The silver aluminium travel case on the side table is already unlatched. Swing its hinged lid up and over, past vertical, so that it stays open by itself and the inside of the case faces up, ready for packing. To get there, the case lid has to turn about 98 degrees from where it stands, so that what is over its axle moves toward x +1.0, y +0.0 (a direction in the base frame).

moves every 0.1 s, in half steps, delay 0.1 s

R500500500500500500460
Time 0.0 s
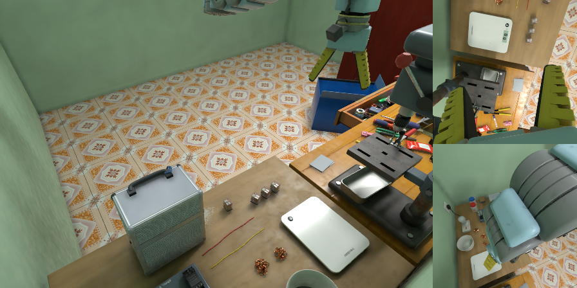C541 R576583402499599486413506550092e541532454

R486506498500506496460
R463514495501516488460
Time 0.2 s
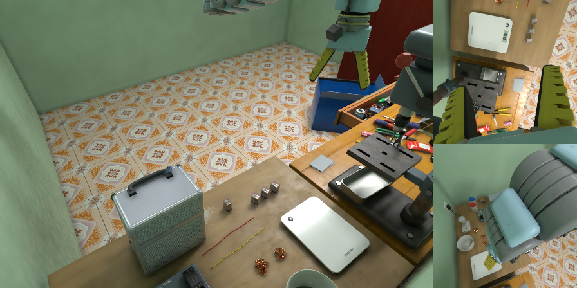C541 R576583402499599486414506550084e541532454

R434524490503524483461
R412528484503532477500
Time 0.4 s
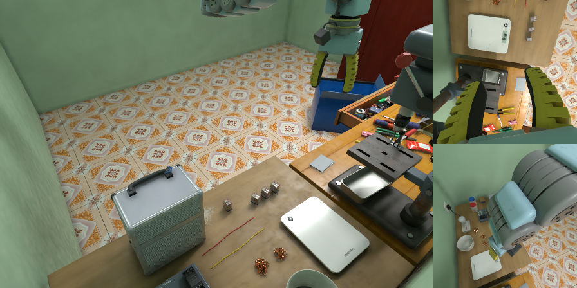C541 R570585402503599487418510557048e537535453

R403532484503538472500
R401536485504538474500e390544509
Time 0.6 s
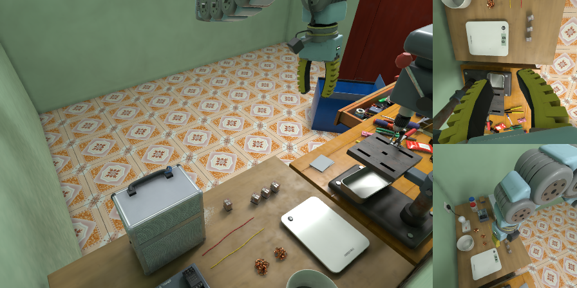C541 R560588400511599487428517567038e526541453

R405534483504536474500e388526515
R399532486506538475500e397534515
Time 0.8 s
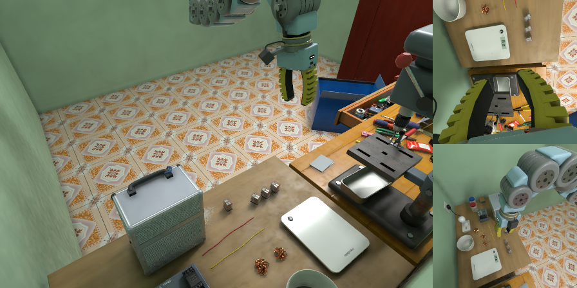C541 R546593398520597486443523579038e508547455

R398534488506538475500e407550517
R397534491505538476500
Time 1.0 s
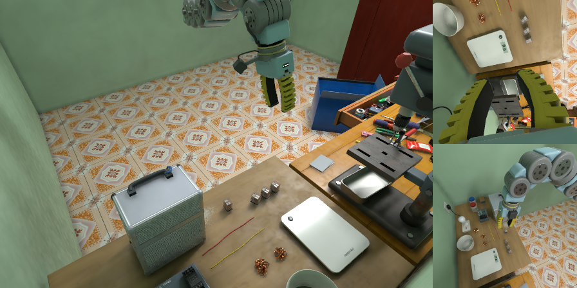C541 R535597396527595485458526587038e498552457

R398534493505538476500
R400532496505538478500
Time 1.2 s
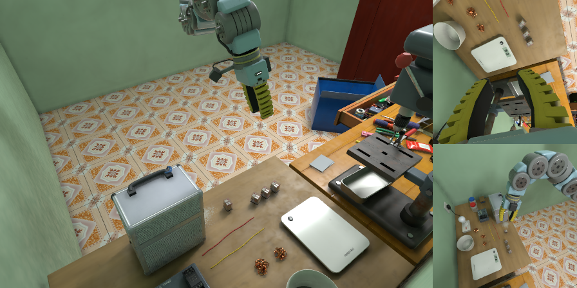C541 R524600395533593482474527593038e489559459

R399534499506540480500
R398536502505540482500
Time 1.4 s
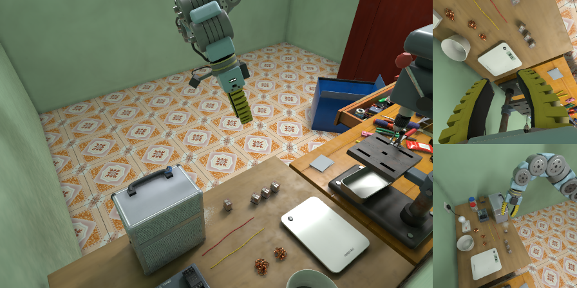C541 R512604396537590479491526596038e482565462

R399534503505540482500
R400534507505542482500
